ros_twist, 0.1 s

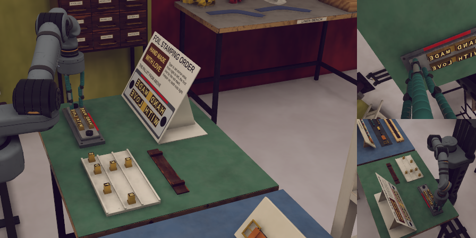R 402 441 33, 1 -1 -100, 37 -93 1, 33. Base. Camera 80 -1230 853, 37 81 -47, 91 -40 2

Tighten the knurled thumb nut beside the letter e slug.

twist: {linear: {x: 0.000, y: 0.000, z: 0.000}, angular: {x: 0.00, y: 0.05, z: 2.17}}
gripper: {position: 0.033}
cmd_vel: {linear: {x: 0.000, y: 0.000}, angular: {z: 0.00}}
